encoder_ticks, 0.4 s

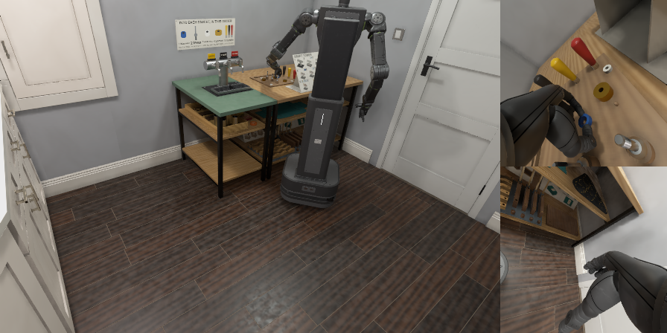R joints -40 14 -1 83 -1 -11 2, 164 -301 661, -7 -18 -98, 99 13 -10, 81, tips 13 -10 103, 18 89 104, 3 90 105, -11 90 102, -24 88 86. L joints 14 35 -6 55 74 -48 -64, 496 416 796, 3 -1 -100, -87 49 -3, 8, tips 14 -24 90, 15 -52 92, 5 -38 53, -8 -36 47, -18 -35 43. Torso joints 863. Base. Camera -2036 72 1515, 82 18 -55, 24 -97 5
1595,2203,2042,2998,2033,1918,2072,81,13,-10,103,18,89,104,3,90,105,-11,90,102,-24,88,86,2206,2448,1974,2669,2889,1501,1315,8,14,-24,90,15,-52,92,5,-38,53,-8,-36,47,-18,-35,43,863,0,0,2048

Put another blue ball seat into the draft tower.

1595,2202,2042,2998,2033,1918,2072,81,13,-10,103,18,89,104,3,90,105,-11,90,102,-24,88,86,2028,2546,2046,2958,2743,1521,1688,0,15,-26,89,16,-48,90,5,-38,55,-8,-36,48,-18,-34,44,863,0,0,2048
